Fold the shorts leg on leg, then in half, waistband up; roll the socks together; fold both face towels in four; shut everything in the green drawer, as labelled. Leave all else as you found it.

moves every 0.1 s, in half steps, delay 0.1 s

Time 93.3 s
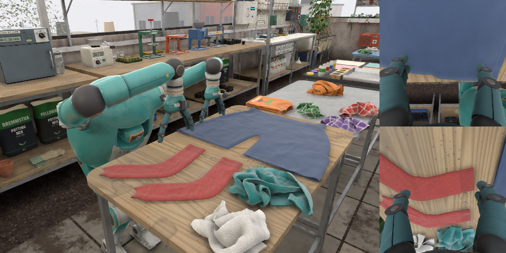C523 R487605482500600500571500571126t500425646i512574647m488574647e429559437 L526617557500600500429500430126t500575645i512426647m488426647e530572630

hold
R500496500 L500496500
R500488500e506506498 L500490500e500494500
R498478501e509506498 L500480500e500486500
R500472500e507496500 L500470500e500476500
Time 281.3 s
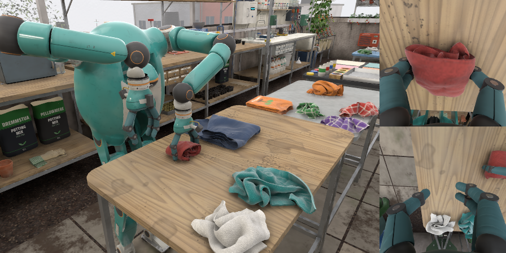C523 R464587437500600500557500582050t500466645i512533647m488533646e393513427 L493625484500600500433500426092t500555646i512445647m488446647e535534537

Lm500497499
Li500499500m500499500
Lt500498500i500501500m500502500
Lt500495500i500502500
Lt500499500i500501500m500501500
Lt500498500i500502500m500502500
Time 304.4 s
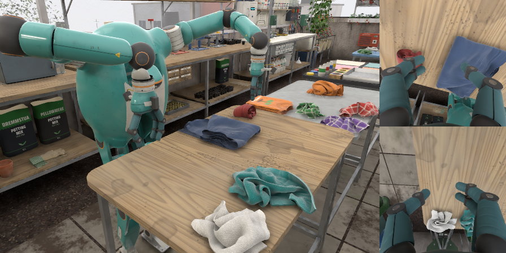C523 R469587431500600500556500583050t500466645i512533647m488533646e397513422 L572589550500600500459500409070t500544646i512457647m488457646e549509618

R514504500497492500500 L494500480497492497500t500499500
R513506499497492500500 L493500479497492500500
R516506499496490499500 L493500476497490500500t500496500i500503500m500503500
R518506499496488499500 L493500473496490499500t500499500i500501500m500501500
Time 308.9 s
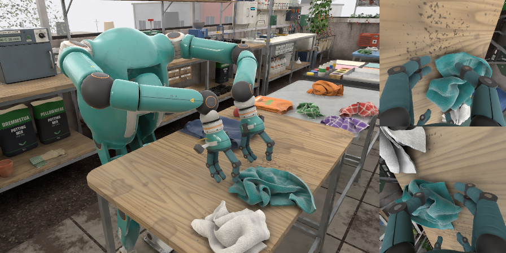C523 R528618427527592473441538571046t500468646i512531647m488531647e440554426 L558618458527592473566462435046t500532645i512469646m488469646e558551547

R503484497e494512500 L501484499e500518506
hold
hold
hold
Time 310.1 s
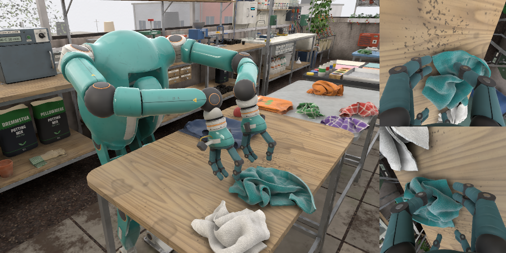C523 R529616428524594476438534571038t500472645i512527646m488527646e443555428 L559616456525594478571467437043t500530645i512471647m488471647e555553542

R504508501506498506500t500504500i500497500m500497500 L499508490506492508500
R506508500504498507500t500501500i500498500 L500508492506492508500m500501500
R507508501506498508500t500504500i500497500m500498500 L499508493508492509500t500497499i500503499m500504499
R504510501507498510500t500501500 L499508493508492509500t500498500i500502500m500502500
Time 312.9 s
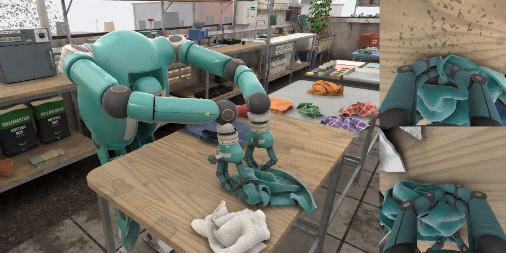C523 R533626426514598484433521572000t500493640i512509642m488508643e451559434 L559626452511599493581487443002t500508640i512489643m488489643e547558531

R503502497499500499500t500506498m500493498 L504502499497500497500t500494499i500507499m500506499
R503504497497500497500t500506498i500494499m500493498 L504504499m500506499
R503504497497500497500t500508497i500493498m500492497 L506504497500500497500m500507498
R503504497497500497500m500491497 L506506497499500496500i500508498m500507498
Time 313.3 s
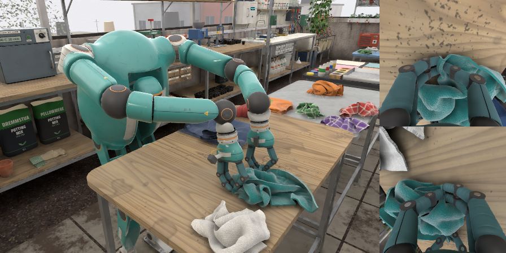C523 R533625426516597483434523571000t500493641i512508644m488508644e450559434 L560625452512599491581485443002t500508641i512489644m488489644e547557531

R503504497497500497500t500511495i500490496m500489496 L506506497t500491496i500510497m500509497
R503504497496500496500t500513494i500488495m500487495 L506506497497500497500t500486493i500514495m500513495
R503504497496500496500t500514493m500486494 L506506497497500494500t500485492i500514494m500514494
R501504496t500515493i500487495 L504506499497500494500t500484492i500515494
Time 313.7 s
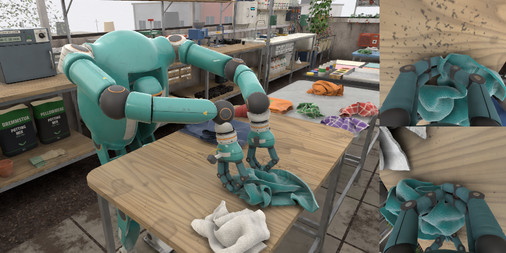C523 R534625425519596480434528570000t500493641i512508644m488507644e450559434 L561625451515598489580481444001t500508641i512490644m488490644e547557531

Rt500515492m500486493
R500504497501502501500t500516492i500487494m500485493
R500504497503502503500i500486494 L503508500m500514494
R501504499 L503508500501500501500
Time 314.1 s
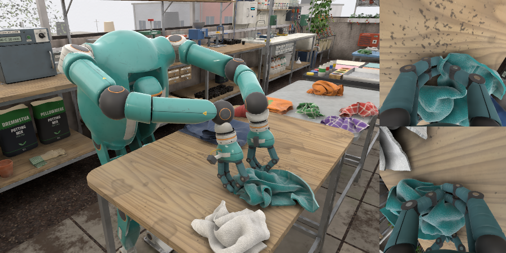C523 R534625425518596480435527571000t500494642i512508644m488507645e450559434 L561625451517598489580480444001t500508642i512489645m488490644e548557532

hold
Rt500516491m500484493 Lt500484492
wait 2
R499498499t500517491 L501502501
R497492500 L500496503
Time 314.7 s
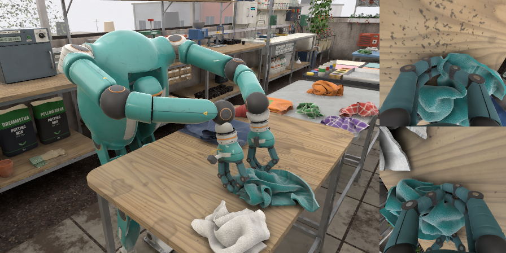C523 R534625425518596481435526571000t500493642i512508645m488507645e450559434 L561625451516598489580481444001t500507642i512489645m488490644e548557531

R496488501i500485493 L499488501i500516493
R494482503m500484492 L497482503t500483491m500515494
R493478504 L494478503
R493478504 L493478504
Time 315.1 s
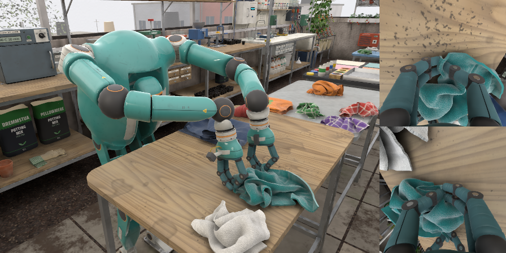C523 R533622425518596481435526571000t500494642i512507645m488507645e448557432 L560622452516598489580481444001t500507642i512489645m488490645e549555533

R492476506 L492476506m500515493
R490470507e492478489 L490472507
R487466507 L489468508
R483466508 L484466510
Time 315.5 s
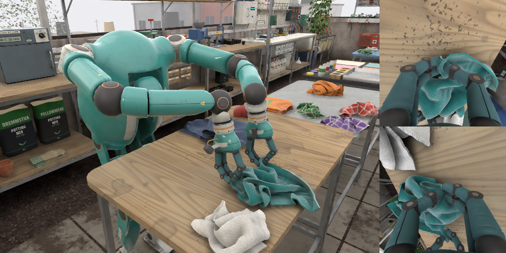C523 R531616427518596481435527571000t500494642i512507645m488507645e446553430 L558616453516598489580481444001t500508642i512489645m488490645e551552534

R479466510499498499500 L483464511497502497500
R476462510497498497500 L482462513496502496500
R475460511496500496500 L477462514494504494500
R472462511496500496500 L475462514494504494500
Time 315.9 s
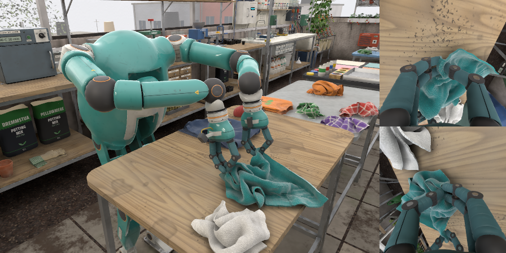C523 R526608429520596479435529570000t500494642i512507645m488507645e441549426 L555608455518597487579477443001t500508642i512489645m488490645e554548539

R469464508496500496500 L473460515493504493500
R467464507496500496500 L472462514493504493500
R466464508496500496500 L470464515493504493500
R465466510497500494500 L470466515494502494500
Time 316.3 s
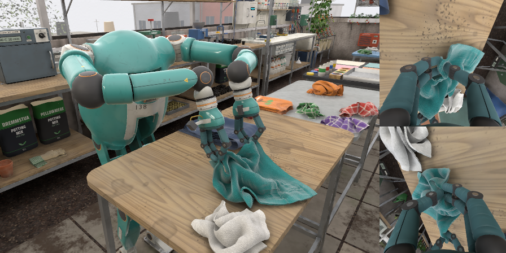C523 R519599431523594475436534569000t500494642i512507645m488506645e434545422 L549599459523595480576470442001t500508642i512490645m488490645e557544543

R465470507496500496500 L470470515494502494500
R466474506496500496500 L472472514494502494500
R469476506 L473476513496504496500
R470478507497500497500 L475478511496504496500
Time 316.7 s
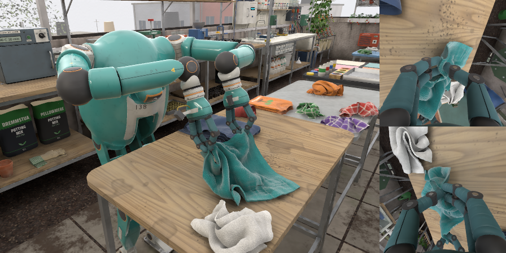C523 R512593432527592473437539568000t500494642i512507645m488506645e427542419 L542593462527593476573464443001t500508642i512490645m488491645e558542545

R475482506 L476482510
R477486503499500499500 L479486510497500497500
R480488503499500499500 L483488508497500497500
R482492504499498499500 L484490507497502497500
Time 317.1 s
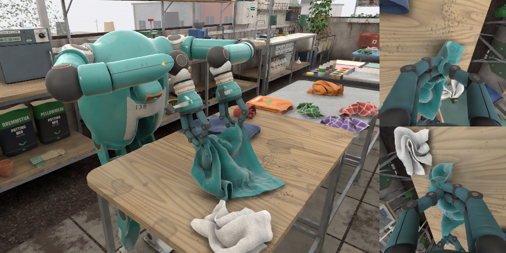C523 R506589433529591471438541567000t500494642i512507645m488506645e423541418 L537589465529592473572460443001t500508643i512490645m488491645e558540546

R486492503499500499500 L486492506
R487494501499500499500 L489494506499502499500
R493496501 L494496503
hold
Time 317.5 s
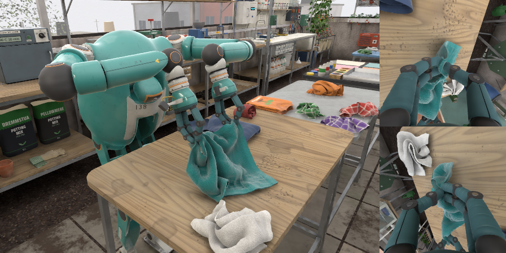C523 R503587434530591470438542566000t500494642i512507645m488506645e420540417 L535587466530591471570458442001t500508643i512490645m488491645e558539546

L500500500
hold
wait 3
R500498500 L500500500
R500484500499500499500e496488504 L500484500499500499500e496498504
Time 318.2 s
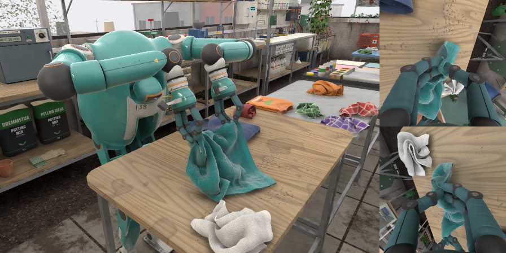C523 R503587434530591470438542566000t500494642i512507645m488506645e420540417 L535587466530591471570458442001t500508643i512490645m488491645e558539546

R500460500497500497500e490476513 L499460501497500497500e486490508
R499446501497500497500e486464523 L499448501497500497500e477476514
R499460501e486466525 L499460501e472476517
R500486500501500501500e490484524 L500486500501500501500i500516493e475492511
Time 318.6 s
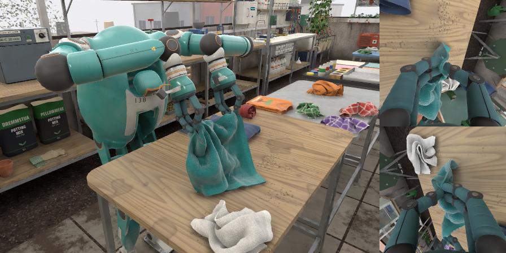C523 R503576434532589468439545565000t500494642i512507645m488506645e418533421 L534576466532590469569456443001t500508643i512490645m488491645e554535548

R500510500504500504500e497506514 L501512499503500503500e484512507
R500520500 L503520500503500503500e497518500
Lt500482490
L500494500
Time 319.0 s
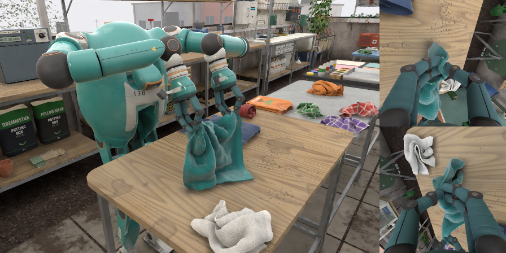C523 R503579434529591470438542566000t500494642i512507645m488506645e418534423 L535579466530591471570458442001t500508643i512490645m488491645e552537549

hold
hold
R499494499500500497500 L500496500
R497490497 L500490500499500499500
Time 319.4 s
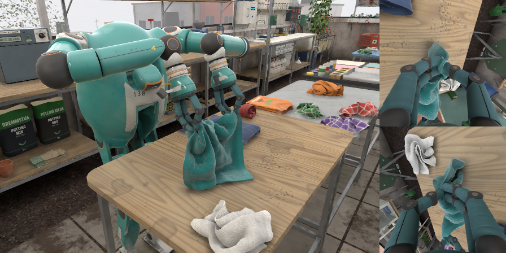C523 R503578434530590470438543566000t500494642i512507645m488506645e418534423 L535578466530591470570458443001t500508643i512490645m488491645e552537549

R494486494497500497500 L499484499497500497500
R494484494496500496500 L499484499497500497500
R494482494496500496500 L499482499496500496500
R493480493496500496500 L499480499494502494500
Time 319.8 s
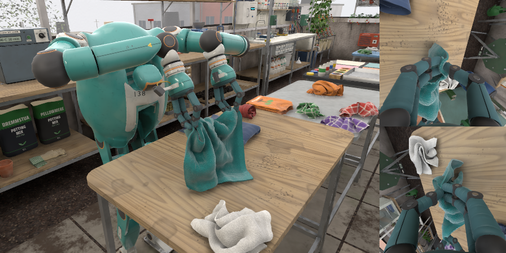C523 R502575433533589468439546565000t500494642i512507645m488506645e415532422 L534575466532589468569455444001t500508643i512490645m488491645e552535549

R490476490494500494500 L497476500496502493500
R487472490494500494500 L497472500496500493500
R487470490494500494500 L497468500493500493500
R486466489493500493500 L499466499493502493500
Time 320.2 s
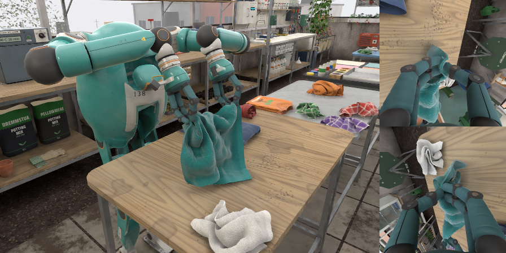C523 R499569430536586464441551563000t500494642i512507645m488506645e411530421 L534569465537586464566449445001t500508643i512490645m488491645e552532549

R484464487492500491500 L499466499494502492500i500516493
R484462484492500491500 L497462500493502490500
R484462484492500491500 L497462500492502491500
R484462487492500491500 L497462500492500491500
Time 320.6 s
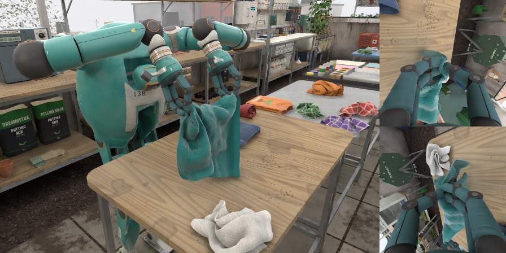C523 R496561427542581459445559559000t500494642i512507644m488506645e406526420 L534561465541581459562442447000t500508643i512490645m488491645e552528549

R486464489492500491500 L499464499493500490500
R486466486492502491500 L497464497493502490500
R487468487493500493500t500518490 L496470499494502492500
R489470489494500494500 L497472500493502493500
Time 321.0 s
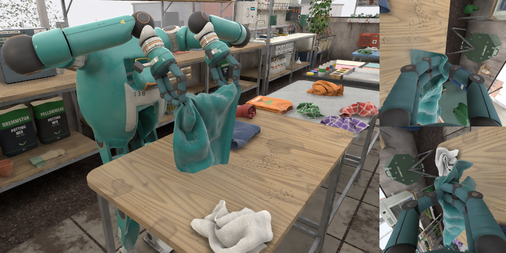C523 R493553424546576454449565556000t500494642i512507644m488506645e400523420 L533553465546576455557435450000t500508643i512490645m488491644e552525549

R490476493494500494500 L500476500494500494500
R490480493494500494500 L500478500496500496500
R493482493496500496500m500484492 L499482499496500496500
R494484494497500497500 L499484499497500494500
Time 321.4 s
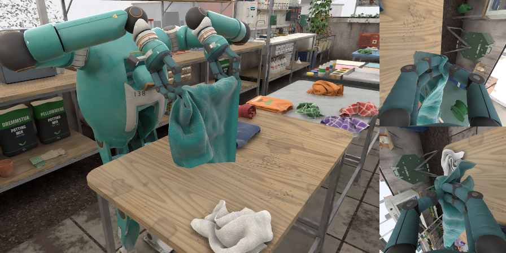C523 R491548423549572451451569553000t500494642i512507644m488506645e397522420 L533548465549572451555431452000t500508643i512490645m488491644e552523549

R496488496497500497500 L499488499
R496490496 L499490499499502499500
L500494500
L501498501499500499500
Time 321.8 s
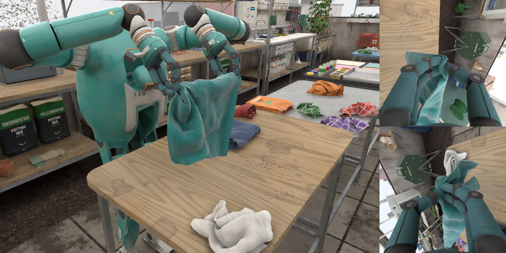C523 R491546422550571450452571552000t500494642i512507645m488506645e396521420 L533546464550571450553430453000t500508643i512490645m488491644e551521549

Li500516493
hold
hold
hold
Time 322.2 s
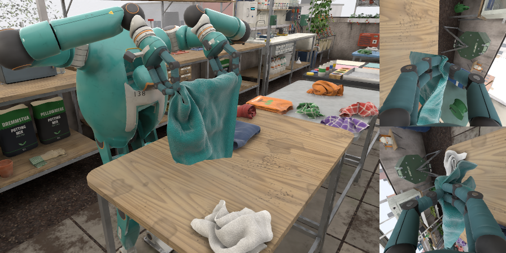C523 R491546422550571450452571552000t500494642i512507645m488506645e396521420 L533546464550571450553429453000t500508643i512490645m488491644e552522549

hold
hold
E497494
E488472
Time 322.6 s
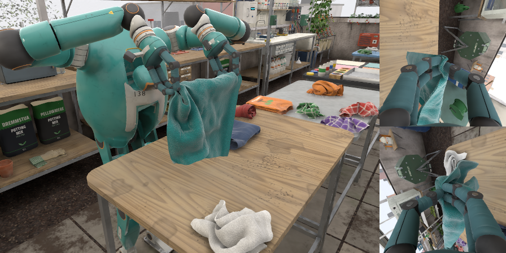C523 R491546422550571450452571552000t500494642i512507645m488506645e396521420 L533546464550571450553429453000t500508643i512490645m488491644e552522549

E477445
E470426
E472430
E482453
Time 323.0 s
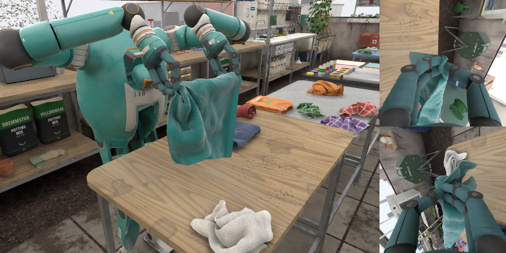C523 R491546422550571450452571552000t500494642i512507644m488506645e396521420 L533546464550571450553429453000t500508643i512490645m488491644e552522549

hold
hold
hold
hold
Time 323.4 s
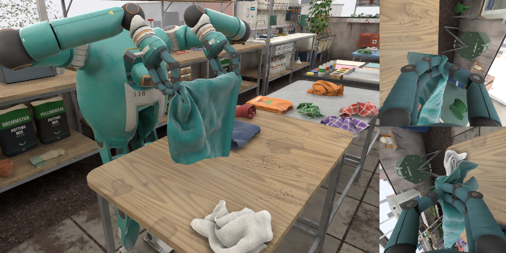C523 R491546422550571450452571552000t500494642i512507645m488506645e396521420 L533546464550571450553429453000t500508643i512490645m488491644e552522549

hold
hold
hold
hold
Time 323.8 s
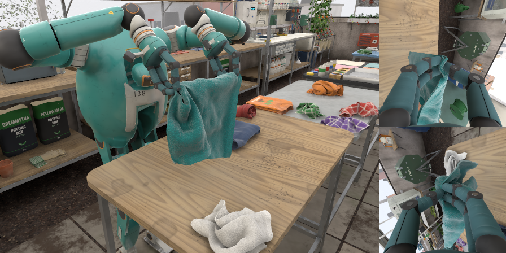C523 R491546422550571450452571552000t500494642i512507645m488506645e396521420 L533546464550571450553429453000t500508643i512490645m488491644e552522549

hold
R498500499
L502500501
R497500498
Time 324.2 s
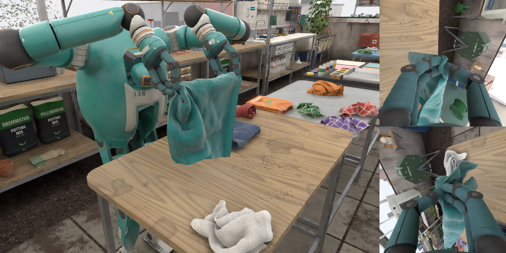C523 R490546422550571450452571552000t500494642i512507645m488506645e395521420 L533546464550571450553429453000t500508643i512490645m488491644e552522549

R495500496 L502500504
R494500495 L504500505
R495498494 L504500505
R495498494 L504500505
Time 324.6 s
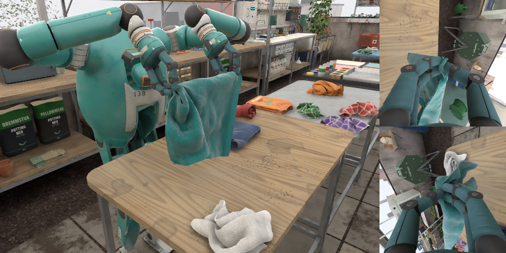C523 R489546421550571450452571552000t500494642i512507645m488506645e394521420 L534546465550571450553429453000t500508643i512490645m488491644e552522550

R493500492 L506500505
R493500492 L506500505
R493500492 L505500506
R494500495 L504500505
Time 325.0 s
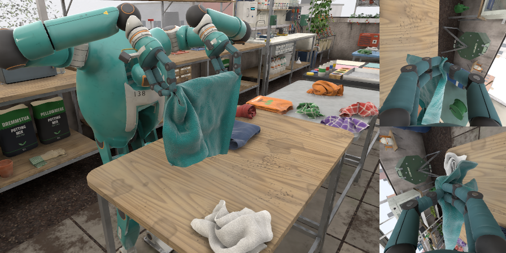C523 R488546419550571450452571552000t500494642i512507644m488506645e392521420 L535546466550571450553429453000t500508643i512490645m488491644e553522552

R495500496 L505500504m500514494
R495500496
R496500495 L503500502
hold
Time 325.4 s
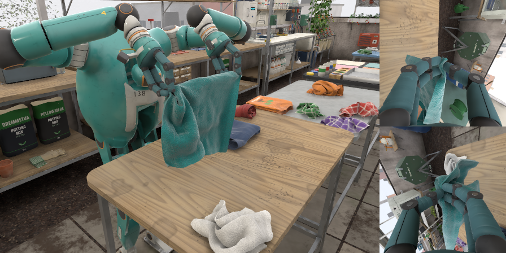C523 R487546418550571450452571552000t500494642i512507644m488506645e391521420 L535546467550571450553429453000t500508643i512490645m488492644e553522552

hold
Ri500485493
hold
hold
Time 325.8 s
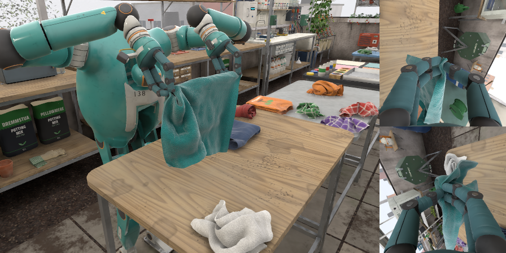C523 R487546418550571450452571552000t500494642i512507644m488506645e391521420 L535546467550571450553429453000t500508643i512490645m488492644e553522552

hold
hold
hold
hold
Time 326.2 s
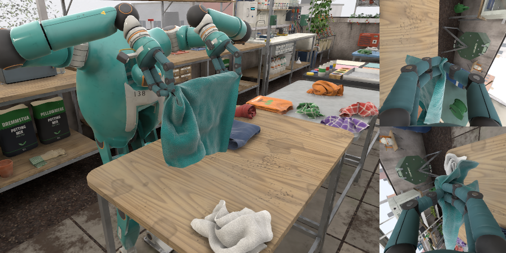C523 R487546418550571450452571552000t500494642i512507644m488506645e391521420 L535546467550571450553429453000t500508643i512490645m488492644e553522552

hold
hold
hold
hold
hold
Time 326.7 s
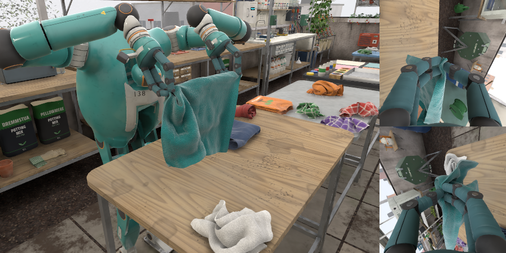C523 R487546418550571450452571552000t500494642i512507644m488506645e391521420 L535546467550571450553429453000t500508643i512490645m488492644e553522552

hold
R497500498t500515492i500487494m500486493
Rt500510496i500491497m500490496
R495500496t500507497i500494498m500493497
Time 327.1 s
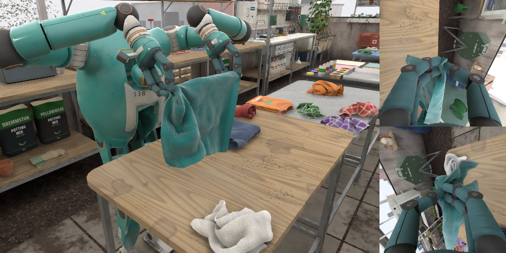C523 R487546418550571450452571552000t500494643i512507645m488506645e390521420 L535546467550571450553429453000t500508643i512490645m488492644e553522552

Rt500504499i500496499m500495498
R494500495t500503499i500497499m500495498
R494500495501500498500t500502500m500499500
R495500494i500497499
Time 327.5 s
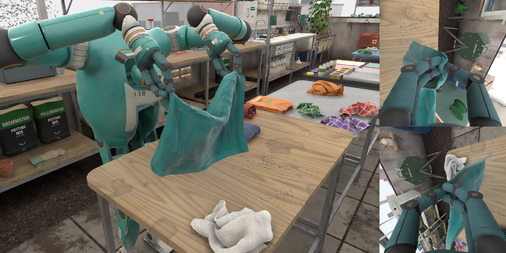C523 R486546417550571450452571552000t500493644i512508646m488503645e389521421 L536546467550571450553429453000t500508643i512491645m488492645e553522553

R496500495t500501500i500498500 Lt500481490
R495500496
R495500496
R495500496
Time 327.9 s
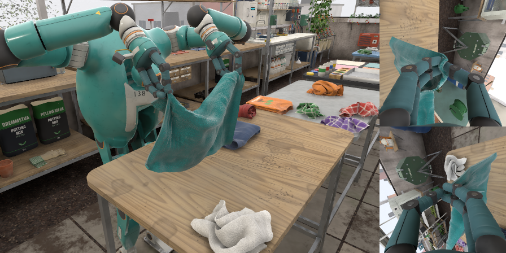C523 R485546416551571451453571552000t500493644i512508646m488504645e387520421 L535546467550571450553429453000t500508643i512490645m488492645e553522553

R496500495 Li500517492m500515493
Rm500500501
R498500499t500501500
hold
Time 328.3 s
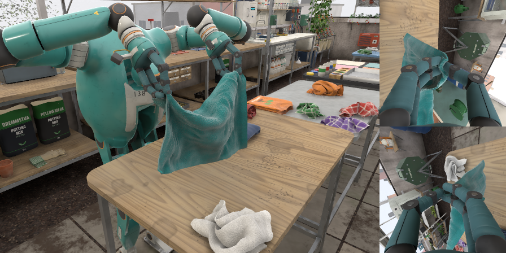C523 R484546416551571450453571552000t500493644i512508646m488504646e386520421 L535546467550571450553429453000t500508643i512490645m488492645e553522552

hold
hold
Ri500497499
hold
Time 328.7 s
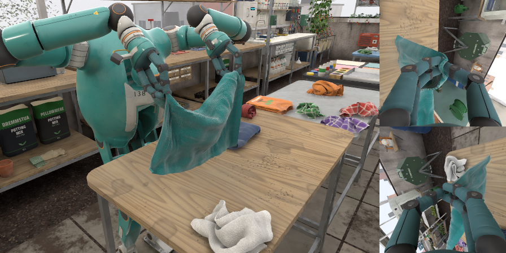C523 R484546416551571450453571552000t500493644i512508646m488504646e386520421 L535546467550571450553429453000t500508643i512490645m488492645e553522552

hold
B498499500
B490496500
B478491500
